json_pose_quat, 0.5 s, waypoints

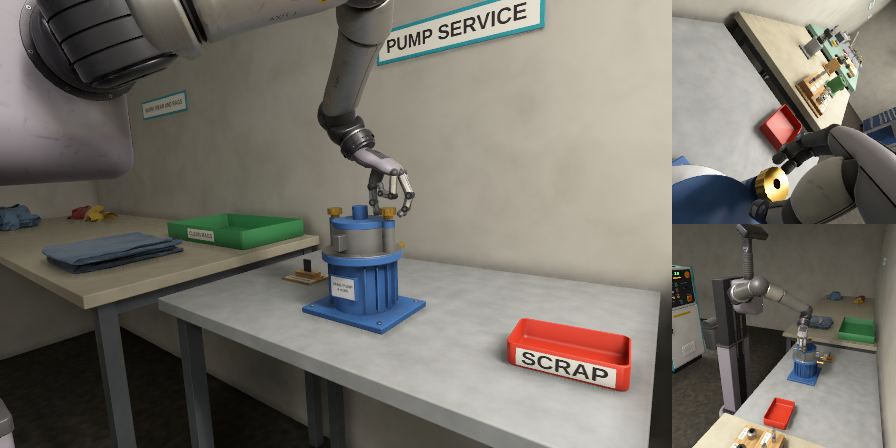R 489 -209 203, 0 0 -100, 10 -99 0, 37, tips 13 14 105, 20 64 105, 5 64 106, -8 34 55. Base. Camera -114 -596 292, 75 64 -15, 64 -76 -5
{"arm": {"position": [0.489, -0.209, 0.203], "rotation": [0.001, -0.999, -0.051, 0.001], "gripper": 0.037, "thumb": [0.013, 0.014, 0.105], "index": [0.020, 0.064, 0.105], "middle": [0.005, 0.064, 0.106], "ring": [-0.008, 0.034, 0.055]}, "base": [0.000, 0.000, 0.000]}

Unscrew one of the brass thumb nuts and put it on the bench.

{"arm": {"position": [0.488, -0.207, 0.203], "rotation": [-0.001, -0.839, 0.544, 0.000], "thumb": [0.013, 0.015, 0.105]}}
